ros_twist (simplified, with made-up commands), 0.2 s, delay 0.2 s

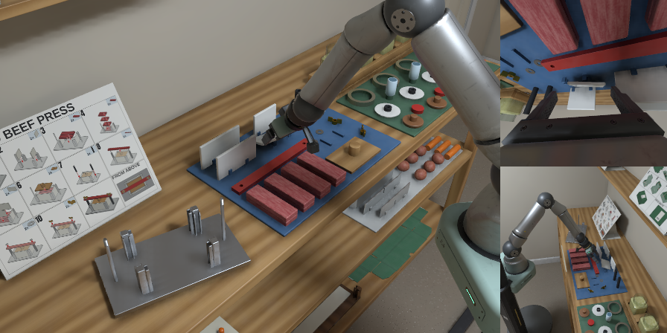R 428 -445 87, 16 -62 -77, 90 41 -14, 101. Base. Camera 624 676 892, -7 -77 -63, -99 10 -1

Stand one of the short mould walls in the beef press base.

twist: {linear: {x: 0.002, y: 0.001, z: -0.006}, angular: {x: -0.03, y: 0.00, z: 0.07}}
gripper: {position: 0.101}
cmd_vel: {linear: {x: 0.000, y: 0.000}, angular: {z: 0.00}}
